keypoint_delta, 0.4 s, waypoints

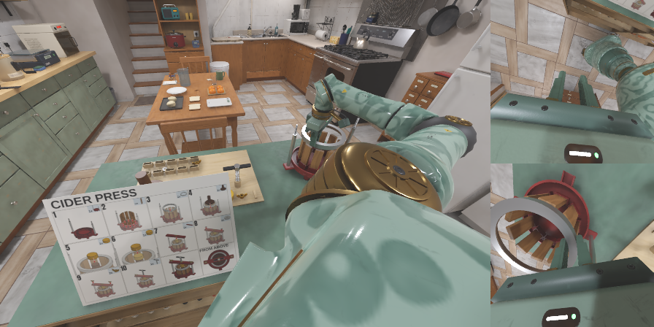R 273 400 573, 10 99 12, -67 15 -72, 17. L -419 240 -128, 0 100 -1, 96 0 28, 26. Base. Head -58 42. Camera 590, 0 67 74, 100 0 0

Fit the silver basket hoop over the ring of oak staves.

R504508497489503485512498510 L500500500
